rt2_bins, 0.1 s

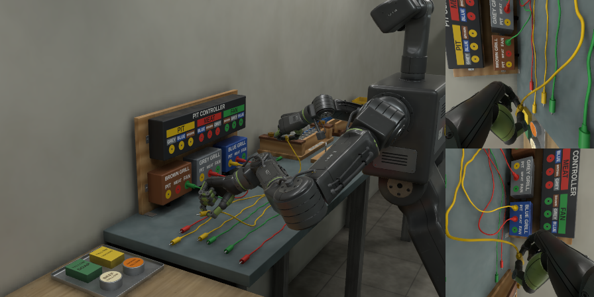R 508 -282 144, 40 -58 -71, 82 57 0, 3, tips 18 34 106, 18 59 108, 6 45 63, -10 42 56, -22 42 51. L 461 343 81, 36 62 -70, -87 50 0, 3, tips 17 -34 106, 18 -59 108, 7 -45 63, -10 -43 56, -22 -42 51. Base. Camera -276 1438 653, 50 -82 -28, -85 -52 0

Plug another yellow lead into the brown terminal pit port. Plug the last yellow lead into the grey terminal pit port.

0 131 151 127 129 128 140 255 128 128 128 128 128 128 128 128 128 128 128 128 128 128 128 136 119 130 128 127 112 255 128 127 128 128 129 127 128 128 128 128 128 128 128 128 128 128 128 128
